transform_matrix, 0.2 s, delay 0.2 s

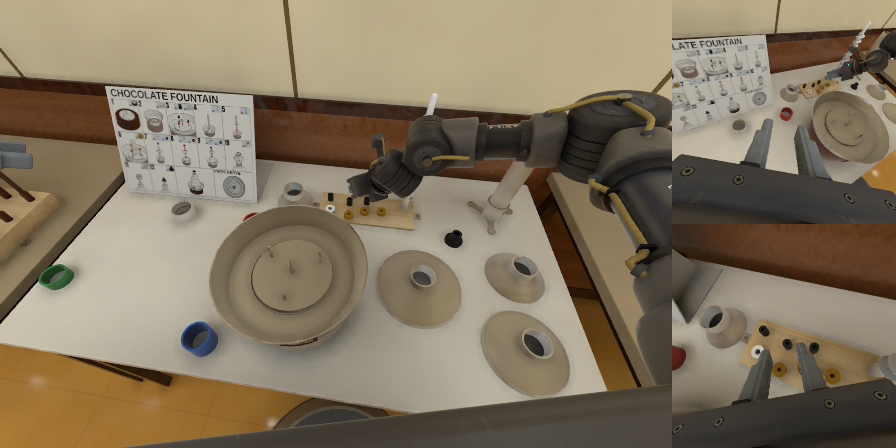R 656 -118 122, 63 22 -75, 32 -95 -1, 31. L 490 410 390, 54 -61 -57, -75 -66 0, 28. Base. Camera 126 -6 641, 62 -6 -78, -9 -100 0
right matrix: 0.710 0.320 0.628 0.656 0.233 -0.947 0.219 -0.118 0.665 -0.010 -0.747 0.122; gripper: 0.031
left matrix: 0.382 -0.747 0.544 0.490 -0.426 -0.665 -0.614 0.410 0.820 0.003 -0.572 0.390; gripper: 0.028
base: 0.000 0.000 0.000

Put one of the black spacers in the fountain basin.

right matrix: 0.716 0.259 0.648 0.681 0.193 -0.966 0.173 -0.110 0.671 0.001 -0.741 0.078
left matrix: 0.383 -0.747 0.543 0.490 -0.425 -0.664 -0.614 0.409 0.820 0.004 -0.572 0.389
